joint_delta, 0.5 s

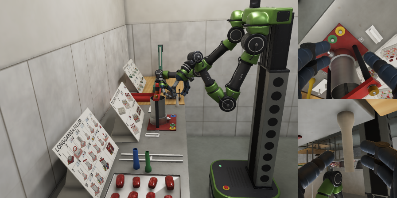R joints 13 37 50 61 -109 142, 554 -195 887, -67 47 -58, -57 -82 0, 36, tips 0 -27 146, 12 26 147, -12 26 147. L joints -3 13 138 -29 -107 -155, 497 256 1064, 18 3 -98, 76 63 15, 45, tips 0 32 146, 12 -31 146, -12 -31 147. Torso joints 607. Base. Camera 499 1653 1567, 12 -93 -36, -99 -11 -5

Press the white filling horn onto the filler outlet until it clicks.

R499500498500502498501t500500500i500500500m500500500 L577417545530560512501t500500500i500500500m500500500 B500500500
